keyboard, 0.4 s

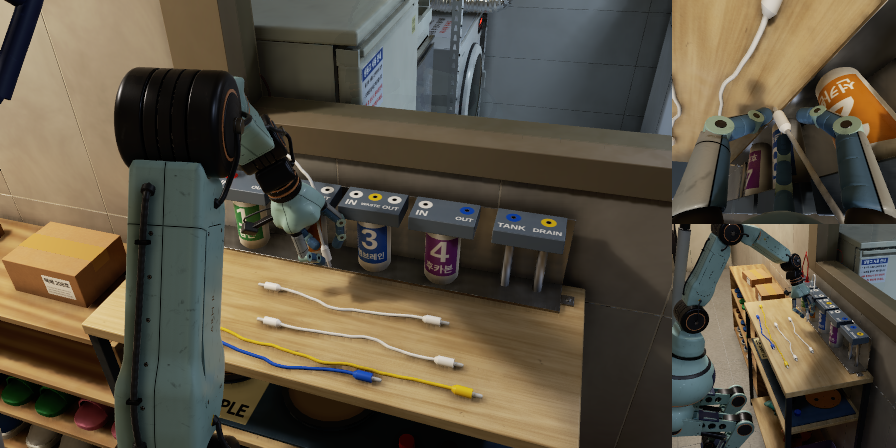R -58 645 858, 34 93 15, 26 -25 93, 33, tips 0 -24 147, 21 13 146, -21 12 147. Base. Camera 718, -3 57 82, 100 5 0

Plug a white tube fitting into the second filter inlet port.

> a1 x19 thumb 0 9 -1 index -9 -4 -1 middle 9 -5 -1
